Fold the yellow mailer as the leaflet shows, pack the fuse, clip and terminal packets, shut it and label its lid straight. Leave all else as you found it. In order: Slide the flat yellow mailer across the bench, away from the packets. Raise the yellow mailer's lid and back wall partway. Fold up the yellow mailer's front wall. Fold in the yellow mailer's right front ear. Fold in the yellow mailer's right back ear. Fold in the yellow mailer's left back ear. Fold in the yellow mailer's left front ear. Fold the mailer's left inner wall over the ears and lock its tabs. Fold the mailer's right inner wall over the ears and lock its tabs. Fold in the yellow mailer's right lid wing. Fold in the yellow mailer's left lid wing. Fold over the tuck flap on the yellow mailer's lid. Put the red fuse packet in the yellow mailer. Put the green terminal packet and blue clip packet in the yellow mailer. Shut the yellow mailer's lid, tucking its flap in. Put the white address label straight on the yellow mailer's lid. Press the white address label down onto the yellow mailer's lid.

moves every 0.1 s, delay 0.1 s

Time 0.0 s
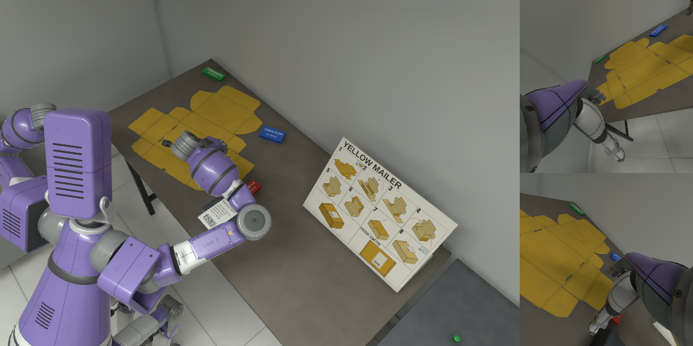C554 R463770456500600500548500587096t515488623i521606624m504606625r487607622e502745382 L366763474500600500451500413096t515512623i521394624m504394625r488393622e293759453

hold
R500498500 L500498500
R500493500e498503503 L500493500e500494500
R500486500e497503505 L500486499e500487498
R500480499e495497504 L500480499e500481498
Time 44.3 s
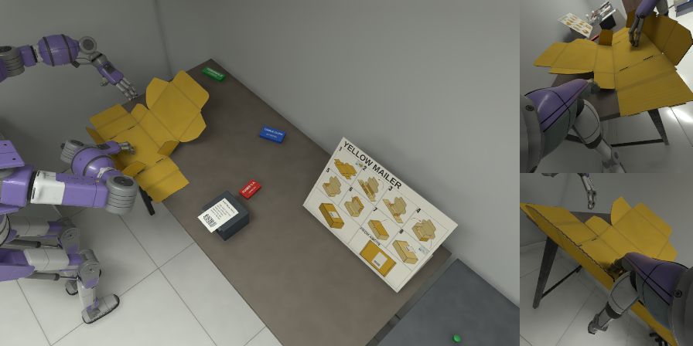C554 R367809485506599508562490578096t515485622i521612621m503616620r487613619e403752410 L355801570500600499415501552096t515536606i522370607m504370608r487369604e277737545

Ri500503499m502497503 L501501502
R500500501500500500500i500502499 L500501501500500500500
Rm503495504
Ri500499500
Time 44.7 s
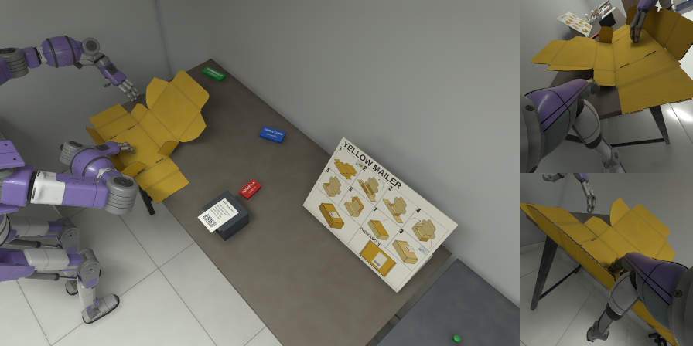C554 R367809486508599510562487577096t515480619i521615619m505614622r487615617e403753410 L355802571500600499415500552096t515536606i522370607m504370608r487369604e280739544

R501501499i500499500m500500499
hold
Rm499500499
L504506503
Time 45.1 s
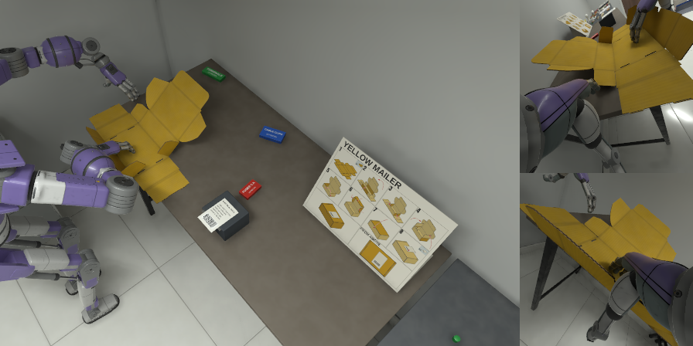C554 R367809486507599509562489578096t515480618i521614619m505614621r487615617e403753410 L355802571500600499415500552096t515536606i522370607m504370608r487369604e280738544

L509513506
Rm499499500 L516518502501502500500
L522517495501504500500
Rm498499500 L519510487500504499500
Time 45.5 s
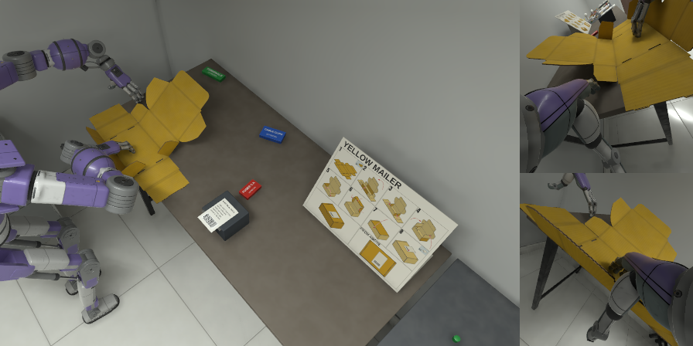C554 R367809486507599509562489578096t515480618i521614619m505614621r487615617e403753410 L359807572500600499415500553096t515536606i522370607m504370608r487369604e287741543

L510499482498503496500
L497490480497502495500
L487483479497501495500
L486480477498500497500
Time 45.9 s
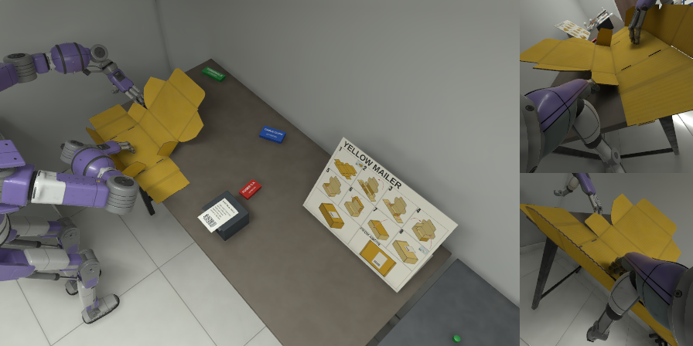C554 R367809486507599508562489578096t515480618i521614619m503614620r487615617e403753410 L363807566504600497418505557096t515536606i520370607m504370608r487369604e287742542

L489480474498499499500
Rm501500501 L497482471499497500500e475489504
L504486469499495500500i501500499e481490503
L511491469500491499500e488493502
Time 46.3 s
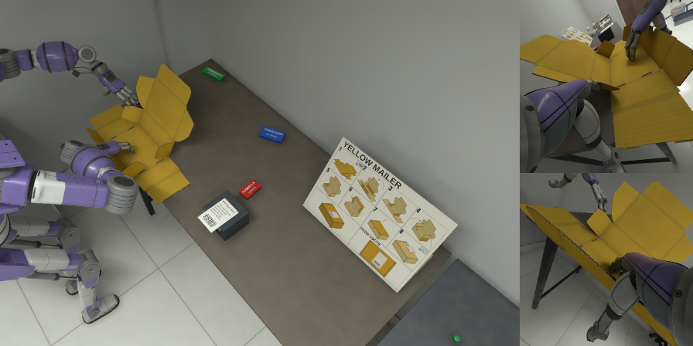C554 R367809486507599508562489578096t515480618i521614619m503615620r487615617e403753410 L359798553507600496416508554096t515536606i521371608m504370608r487369604e272739544

Rm501499501 L515496471500489499500
L498495486499494500500i501498498
Rm501498501 L471494505499503500500i501497498
Rm501498501 L453494513500507500500
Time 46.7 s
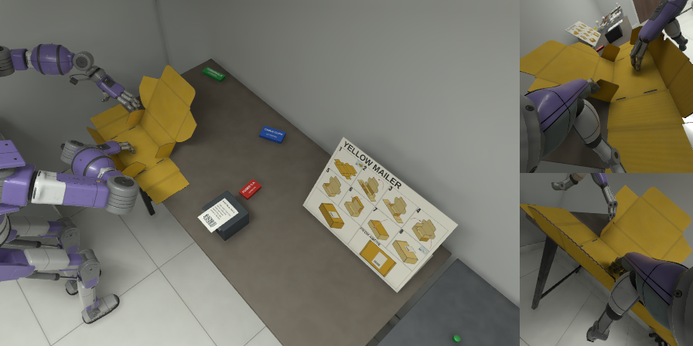C554 R367809486507599508562489578096t515480618i521614619m504615621r487615617e403753410 L360795545507600496411508545096t515536606i521371607m504370608r487369604e268737545

L449497508500507500500
L450500496i500500501
Rm501497501 L450503484
Rm501497501 L451505476500500501500i499501501
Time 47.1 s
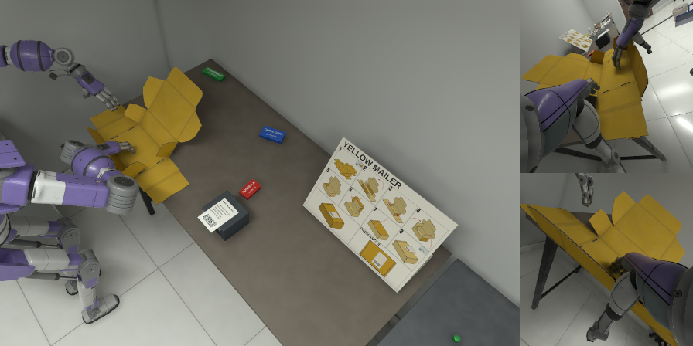C554 R367809486507599508562489578096t515480618i521614619m504615621r487615617e403753410 L339794546508600496415508552096t515536606i522369606m504370608r487369604e251733543

L451506475500499501500
L452507475500498501500
L453509474500498502500
Rm502497501 L460516471500496502500
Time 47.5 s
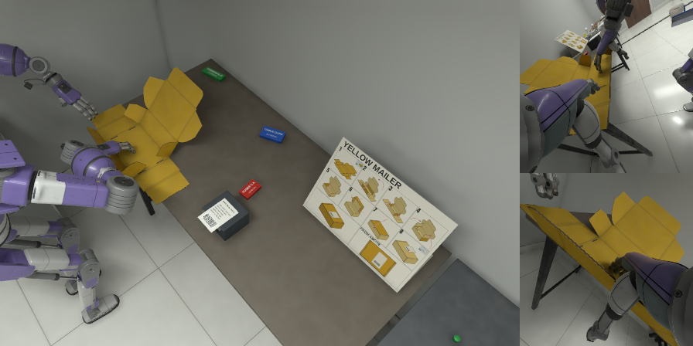C554 R367809486507599508562489578096t515480618i521614619m504615621r487615617e403753410 L321797537507600497414507550096t515536606i521370607m504370608r487369604e232722536

L468524467500494503500
Rm502496501 L487522465500494502500
L509513467500496500500
L523503483499498498500
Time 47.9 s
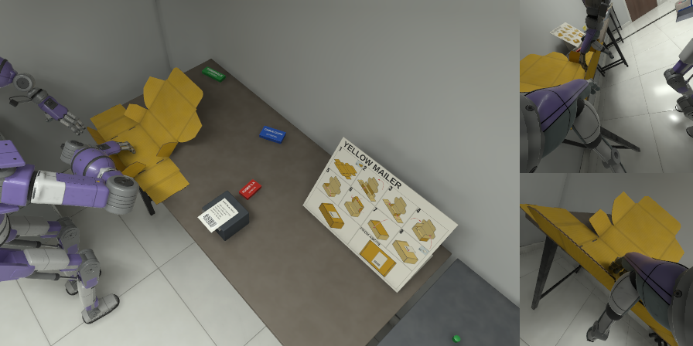C554 R367809486507599508562489578096t515480618i521614619m504615621r487615617e403753410 L308805522504600498410504543096t515536606i521370607m504370608r487369604e225716532

L530496507498500497500
Rm500496501 L532494522499502498500
L533494525499505498500e523519512
L534495524500508499500
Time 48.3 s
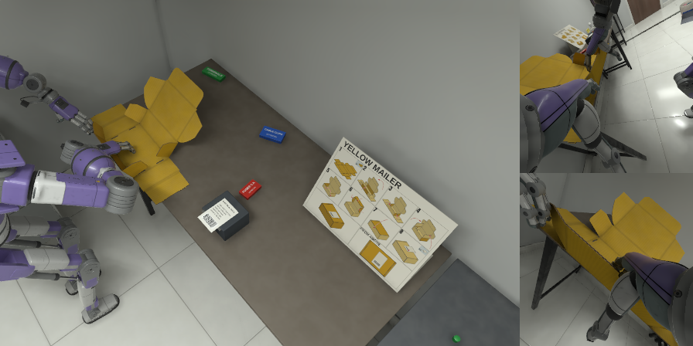C554 R367809486507599508562489578096t515480618i521614619m505615621r487615617e403753410 L321804524507600496411508544096t515536606i521370607m504370608r488370604e231723535

L535496523500510499500
L534497514500511500500r499499500
L536497505500513500500
Rm500496501 L535497500500514500500
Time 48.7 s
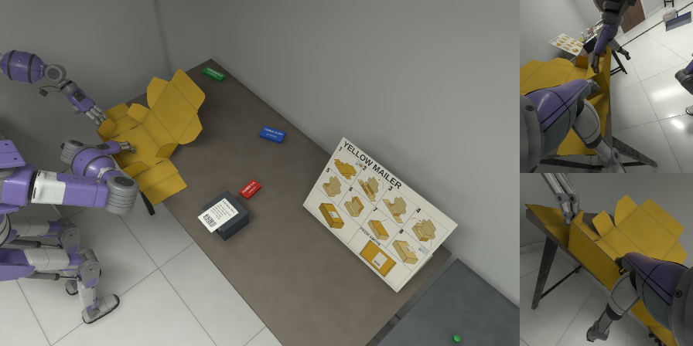C554 R367809486507599508562489578096t515480618i521614619m504615621r487615617e403753410 L335803532507600495419509557096t515536606i521370607m505370609r488369604e243732540

L534497498500513500500m499499499
L524498499501509500500
L512499499501505500500i500498499
Rm499496501 L504500500
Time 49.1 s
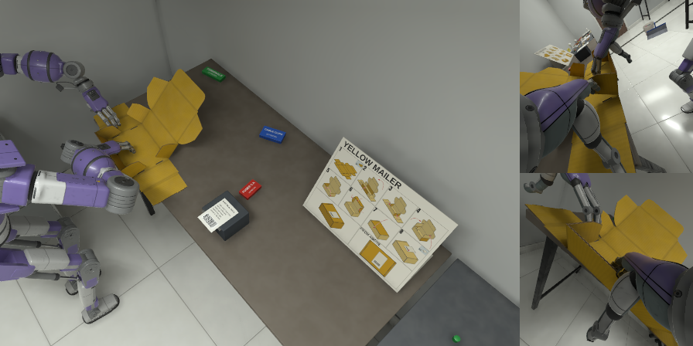C554 R367809486507599508562489578096t515480618i521614619m505614621r487615617e403753410 L347802531506600494429509570096t515536606i521372608m504369608r487369604e258739543

hold
hold
Li501499499
hold
Rm500497501 L500500499
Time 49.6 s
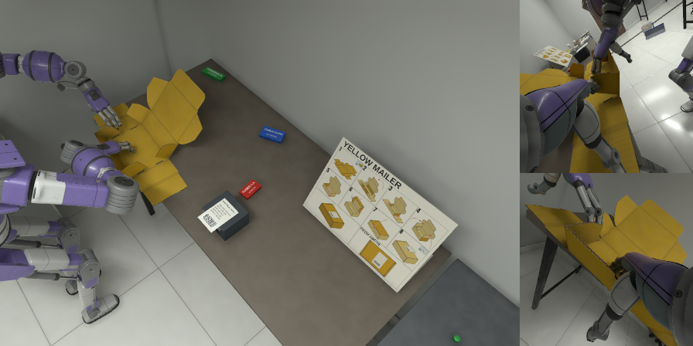C554 R367809486507599508562489578096t515480618i521614619m504614621r487615617e403753410 L348802531506600494430509571096t515536606i521370607m504369608r487369604e259739543

L499500499i500499499
hold
hold
L486495516500498500500t500499501i500500501m500501501r500502501
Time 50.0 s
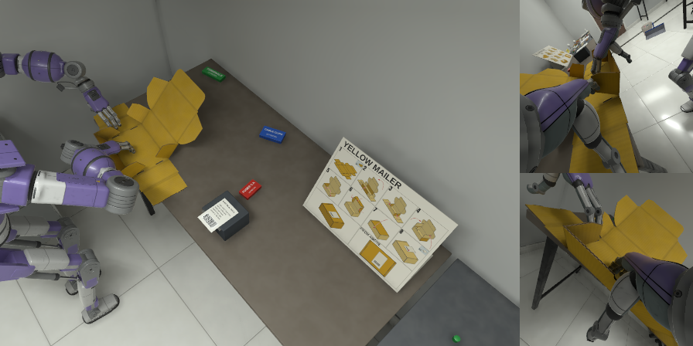C554 R367809486507599508562489578096t515480618i521614619m504614621r487615617e403753410 L347801531506600494430509571096t515536606i521370606m504369608r487369604e259739543

L472491532500496500500t500494506i500507506m500507506r500508506
L465488540500494500500t500488510i500512510m500512510r500513510
L466488539500493500500i500513510m500512510r500512509
L475488530500490501500t500491507i500512509m500512509r500511508e480483497
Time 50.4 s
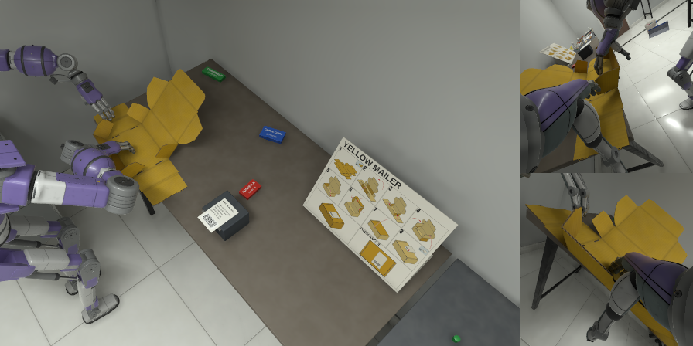C554 R367809486507599508562489578096t515480618i521614619m504614621r487615617e403753410 L338798542507600494426509567096t515531611i521376612m504375613r487376610e251735542

Rm500497502 L486489519501486502500t500494504i500512508m500513508r500511507
L492488513501483503500i500511506m500511506r500510507
L493490510501482503500t500497502i500508504m500506503r500504503
L494489510501482503500t500496502m500503501r500504502
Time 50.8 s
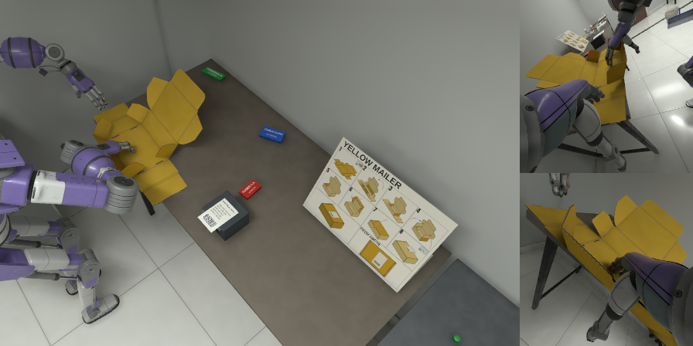C554 R367809486507599508562489578096t515480618i521614619m504614621r487615617e403752410 L331794551506600496416507554096t515522618i521388621m504389623r487388619e243729541

L495489510501482503500t500492504
L496490509502483503500t500495501i500504501m500503501
Rm500498500 L496491509502485502500t500484503i500511503m500507501
L497494506501489501500t500498501i500499500m500500501
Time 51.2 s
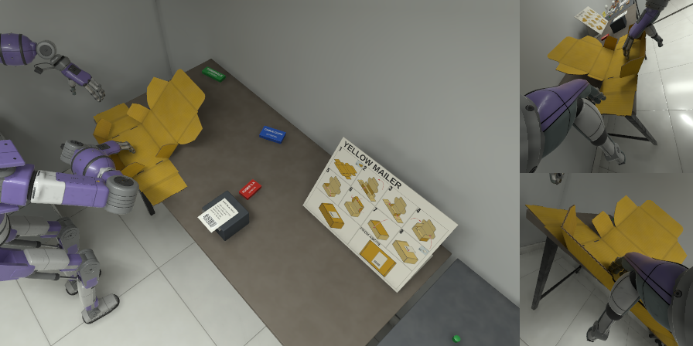C554 R367809486507599509562489578096t515480618i521614619m504614621r487615617e403752410 L328789556501600499404502528096t515515622i521395624m504394625r488393622e238724539

L498497503500494501500m500498500
hold
hold
hold
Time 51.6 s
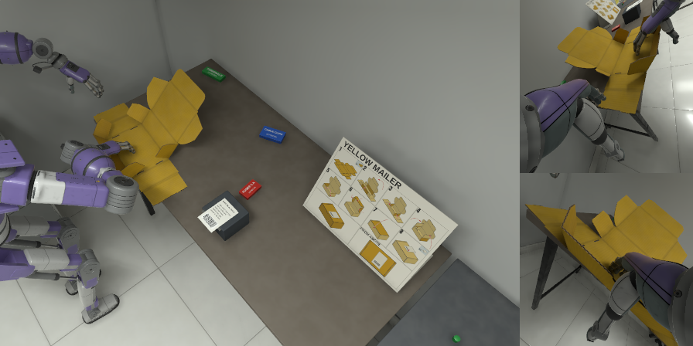C554 R367809486507599508562489578096t515480618i521614619m504614621r487615617e403752410 L327787557500600500401500517096t515512623i521395624m504394626r488393622e236722538

R500502499499500501500 L507502504500493499500
R501502499498500502500 L515503508500485498500
L518504509500481497500
R501503499498500502500 L518503509501481497500
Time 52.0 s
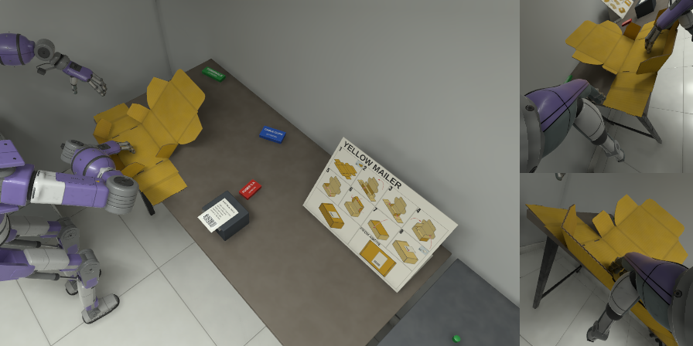C554 R367809486506600508562490578096t515480618i521614619m504615620r487615617e403752410 L331788559502600500400502503096t515512623i521395624m504394626r488393622e238723539

R501503499497500502500 L518504509501481497500
L519505508501481497500
R502504499497500502500m499497502 L521511503501481498500
R502505498497500503500 L524517496502481498500
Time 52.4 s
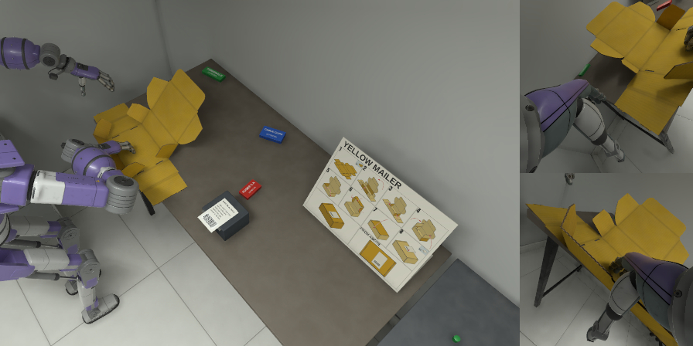C554 R367809485505600507562491578096t515480618i521614619m504615620r487615617e403752410 L338790563506600502403506476096t515512623i521395624m504394626r487393622e241726540

L528523491503481499500e524521505
R502506498496500503500m499496503 L528526488504482499500
R503506498 L525526489504484499500
R503507498495500503500m498496503 L518525491503488499500
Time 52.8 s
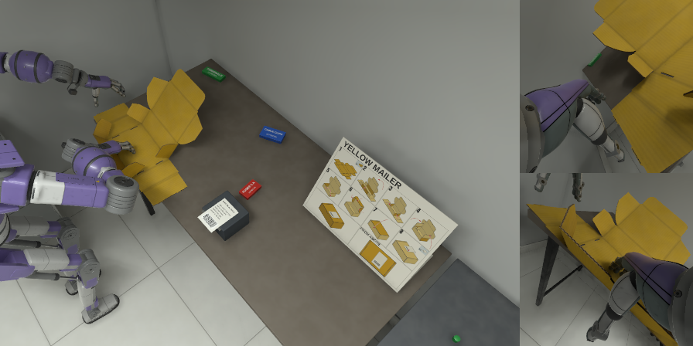C554 R367808485504600506561493579096t515480618i521614619m505615620r487615617e403751410 L349800559506600507413509452096t515512623i521395624m504394626r487393622e250735542

Rm498496503 L510522494502493500500
R503508498495501504500m497496503 L503520496
Rm497495503 L495515495
L489514492t503497502
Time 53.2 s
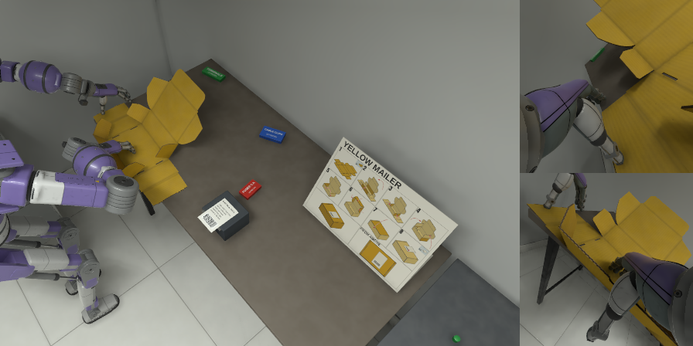C554 R367808485503600505561494579096t515480618i521614619m505615620r487615617e404751409 L354805556506599510417510444096t511515622i521395624m504394626r487393622e257743541

L485514491t505498501
Rm496495503 L484514490t507501500
L484514491t508504500
L483514491t509507499
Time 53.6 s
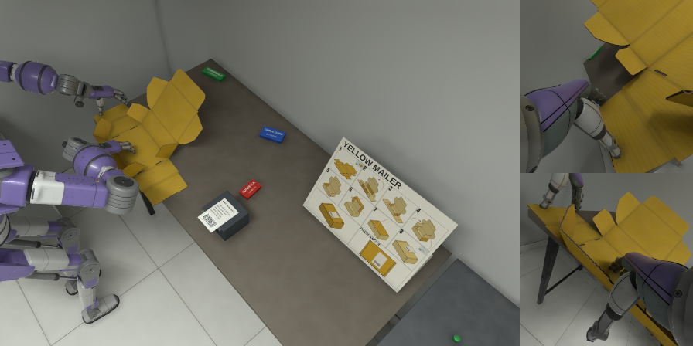C554 R367808485503600505561494579096t515480618i521614619m505615620r487615617e404751409 L349805553504599510417509445096t511506624i521395624m504394626r487393622e254742541

Rm496494503 L483515490t509509498
L484513492t509511497
R502509498m495494503 L488502502501501498500t509512497
R502510497 L491491513501503498500t509512497
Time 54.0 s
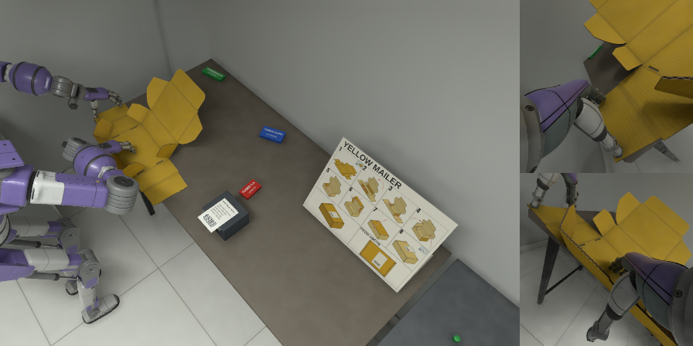C554 R367808485503600505561494579096t515480618i521614619m505615620r487615617e404751409 L344805550504600509417508445096t515509624i521395624m504394626r487393622e250740540

L493484515500509499500
R502511496 L493484511499515500500t497500500
Rm496493504 L492487507499518501500t494495502
R502511496 L491488506499518502500t494495502
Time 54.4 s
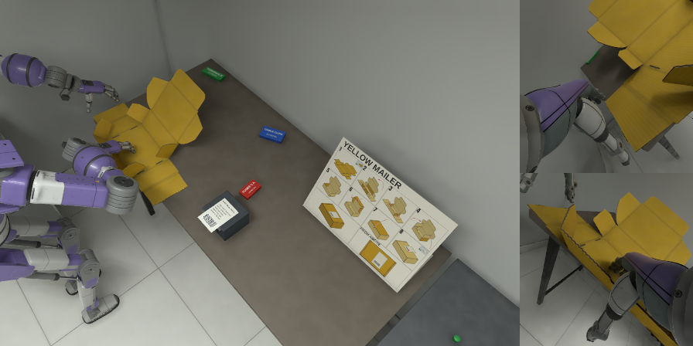C554 R367808485504600505561494579096t515480618i521614619m504616620r487615617e404751409 L341800555505600508409508458096t520517622i521395624m504394626r487393622e245734540

R502512496 L491488506498518502500
R502512496 L491488506498518502500
R502513496m497491504 L492489506498518502500t499499500
R502513496 L492489506498519502500
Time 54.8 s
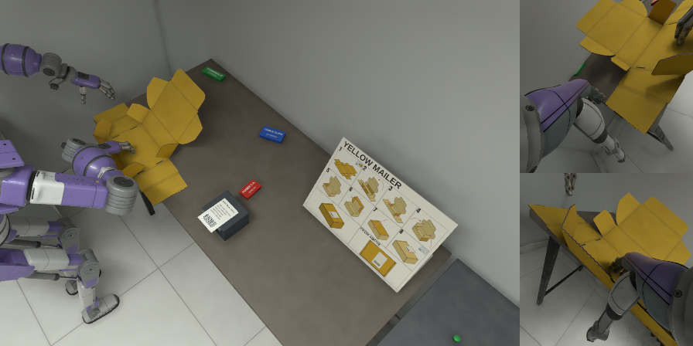C554 R367808485504600506561493579096t515480618i521614619m504617620r487615617e404751409 L337795557504600505402504483096t516513623i521395624m504394626r488393622e241728540

R501513496 L492489505498518502500
R501513496m497490504 L492488505498518502500
R501514496m497489504 L493489505498518502500
L494491504499516502500
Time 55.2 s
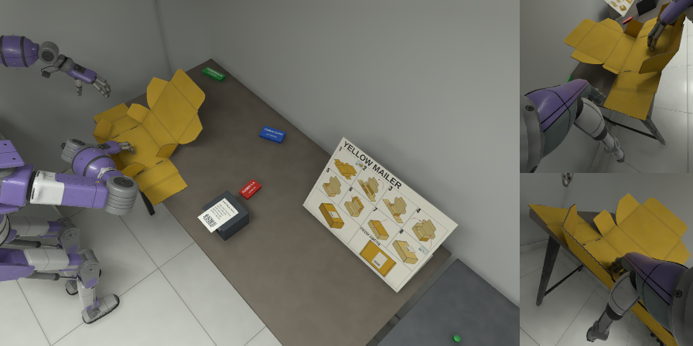C554 R367809485504600506561492579096t515480618i521614619m504617620r487615617e403752409 L333789559502600501400502509096t515512623i521395624m504394626r487393622e240725540

Rm497488504 L496494503499511502500
Rm497487505 L498497502499505501500
hold
Rm498486505
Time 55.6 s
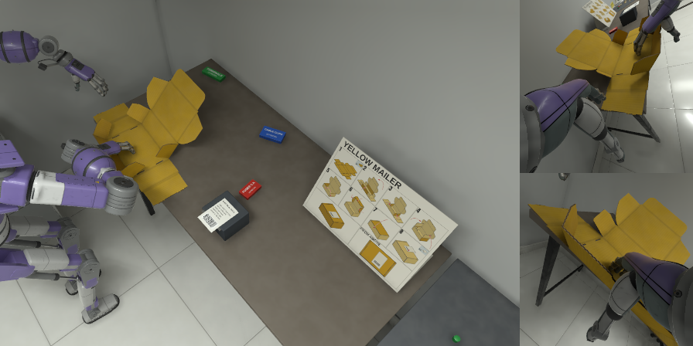C554 R367809485505600507561492579096t515480618i521614619m503617619r487615617e403752409 L331787560500600500403500522096t515512623i521395624m504394626r487393622e241725541

Rm498485505
hold
Rm498484506 L501501500500501500500
R501513495
Rm498483506 L505502501500496501500
L511505502500489501500e504499502
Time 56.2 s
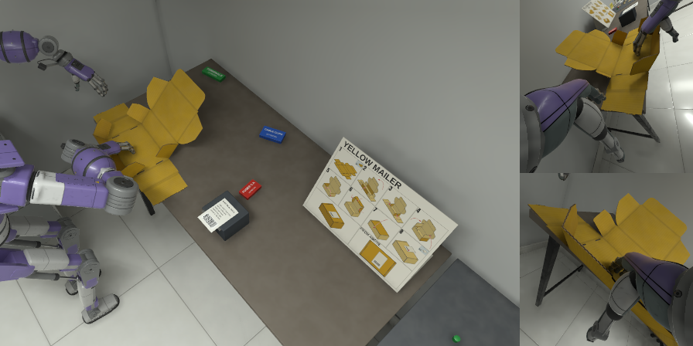C554 R367809485505600507561492579096t515480618i521614619m504617620r487615617e403752409 L331787560500600500403500523096t515512623i521395624m504394626r487393622e241725541

R502512496m498482506 L515507502500484501500e506499503
Rm498481506 L515507502500482502500
R501511496 L515507501500482502500
Rm498481505 L516507501500483501500
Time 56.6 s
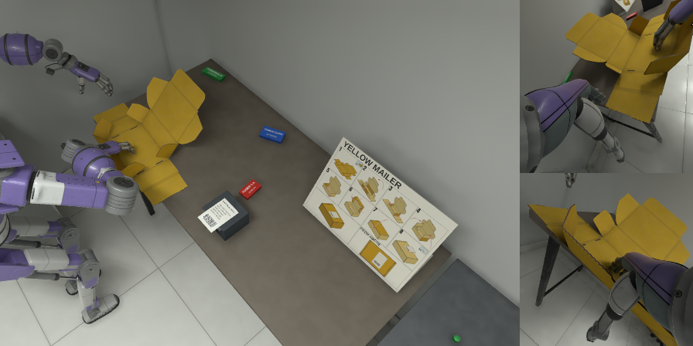C554 R367809485505600507561492579096t515480618i521614619m504617620r487615617e403752409 L336789560498600500400498500096t515512623i521395624m504394626r487393622e244725542

R501511495 L516507501500482501500
R501511495m499480505 L516507501500482501500
R501510495 L518509499501482502500
L521513494501482503500
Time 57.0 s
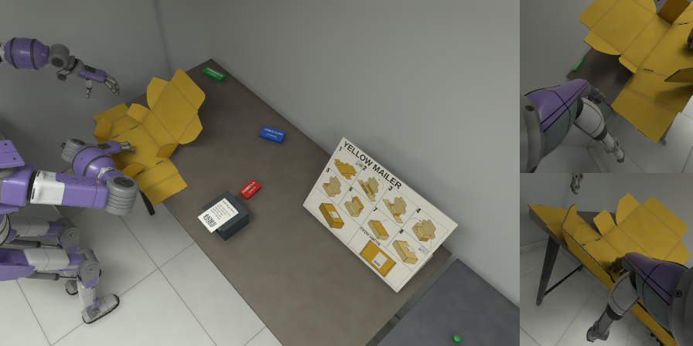C554 R367808485504600506561493579096t515480618i521614619m504616620r487615617e403752409 L343792561496600499403496474096t515512623i521395624m504394626r487393622e248728543

Rm498479505 L524515491502483503500
R500509496 L525516490502483504500
L521516491501485503500
R500508495m498478505 L514516493501490502500
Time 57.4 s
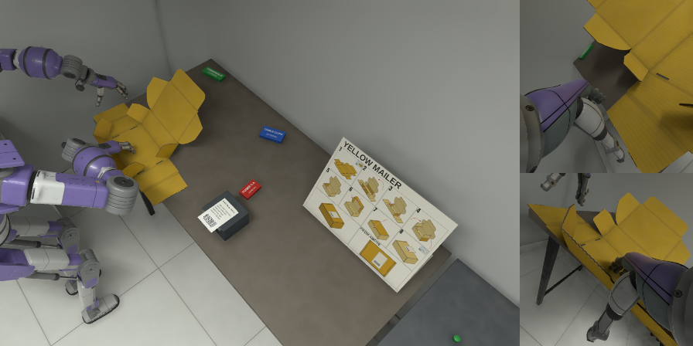C554 R367808485504600505561493579096t515480618i521614619m504616621r487615617e403752409 L352799557491600499413492451096t515512623i521395624m504394626r487393622e259734544

L507517495501495501500
R500508495m498479504 L504517496
Rm498479504 L500513496
L494507494
